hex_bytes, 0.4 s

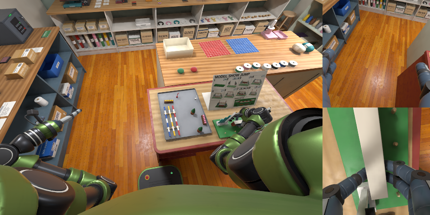R 567 830 367, 8 100 -5, 11 -6 -99, 17, tips 0 -18 145, 12 16 146, -12 16 147. L -456 495 252, -27 58 77, 95 0 33, 126, tips 0 75 145, 12 -74 147, -12 -74 147. Base. Camera 904, 0 86 51, 100 0 0

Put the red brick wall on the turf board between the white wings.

7F47C685E800800800FC1800800800800800800800800800800800800800800800000800800800800800800800800800800800800
